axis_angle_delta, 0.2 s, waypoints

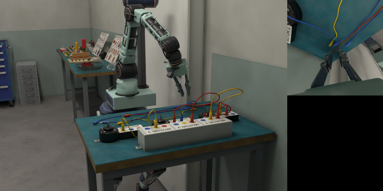R 416 207 927, -21 38 -90, -61 -77 -19, 22. Base. Camera 1827 -480 1333, -92 30 -26, 32 95 -2

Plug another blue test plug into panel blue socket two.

position: -2.5 1.6 -1.5; rotation: 0.44 0.81 -0.38 9.2
base: 0.0 0.0 0.0
